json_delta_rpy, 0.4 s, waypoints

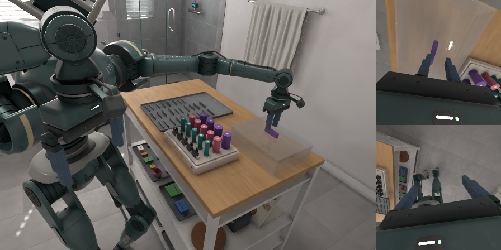R 349 -227 380, 0 0 -100, 0 -100 0, 110. L 576 482 140, 1 1 -100, -46 -89 -1, 34. Base. Camera 635 -449 662, -37 76 -53, 89 46 5

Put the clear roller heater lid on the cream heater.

{"right": {"position": {"x": 0.0, "y": -0.2, "z": -0.2}}, "left": {"position": {"x": 4.9, "y": 17.7, "z": -0.4}, "rotation": {"roll": 0.1, "pitch": 1.1, "yaw": -3.9}}}
